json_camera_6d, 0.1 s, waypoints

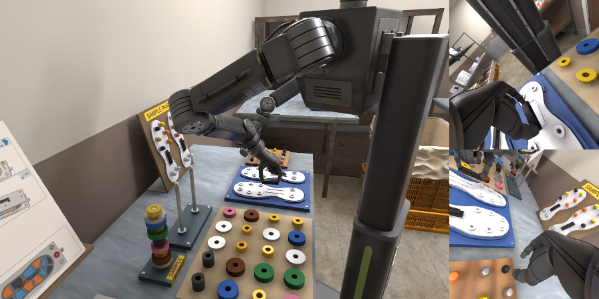R 127 -12 1240, 4 92 40, -83 25 -50, 13, tips 13 21 105, 13 58 106, 5 36 62, -8 34 56, -18 33 50. L 165 107 980, 3 92 40, -99 -3 15, 28, tips 13 -12 105, 13 -68 105, 5 -38 53, -8 -35 47, -18 -35 43. Base. Camera 572, -3 -92 -40
{"right": {"position": [0.127, -0.012, 1.240], "rotation": [0.559, 0.313, -0.768, -0.829, 0.250, -0.501], "gripper": 0.013, "thumb": [0.013, 0.021, 0.105], "index": [0.013, 0.058, 0.106], "middle": [0.005, 0.036, 0.062], "ring": [-0.008, 0.034, 0.056], "little": [-0.018, 0.033, 0.050]}, "left": {"position": [0.165, 0.107, 0.980], "rotation": [-0.151, 0.397, -0.905, -0.988, -0.033, 0.150], "gripper": 0.028, "thumb": [0.013, -0.012, 0.105], "index": [0.013, -0.068, 0.105], "middle": [0.005, -0.038, 0.053], "ring": [-0.008, -0.035, 0.047], "little": [-0.018, -0.035, 0.043]}, "base": [0.000, 0.000, 0.000]}

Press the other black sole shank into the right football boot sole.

{"right": {"position": [0.127, -0.012, 1.240], "rotation": [0.559, 0.312, -0.768, -0.828, 0.251, -0.501], "gripper": 0.013, "thumb": [0.013, 0.021, 0.105], "index": [0.013, 0.057, 0.105], "middle": [0.005, 0.036, 0.062], "ring": [-0.008, 0.034, 0.055], "little": [-0.018, 0.033, 0.051]}, "left": {"position": [0.181, 0.124, 0.988], "rotation": [-0.260, 0.392, -0.882, -0.965, -0.076, 0.250], "gripper": 0.014, "thumb": [0.014, -0.024, 0.103], "index": [0.014, -0.056, 0.104], "middle": [0.005, -0.038, 0.053], "ring": [-0.008, -0.035, 0.047], "little": [-0.018, -0.035, 0.042]}, "base": [0.000, 0.000, -0.001]}
